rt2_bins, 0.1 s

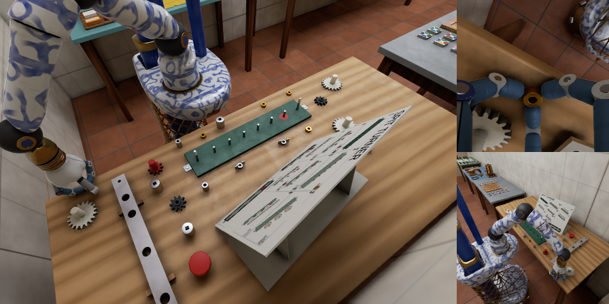R 295 -442 841, 0 0 -100, 2 100 0, 21, tips 0 -19 133, 16 9 133, -16 9 133. Base. Camera 778 -216 1423, -50 28 -82, 54 84 -5

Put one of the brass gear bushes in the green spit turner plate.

0 128 128 128 128 128 128 231 128 129 128 127 127 128 129 127 128 128 128 128
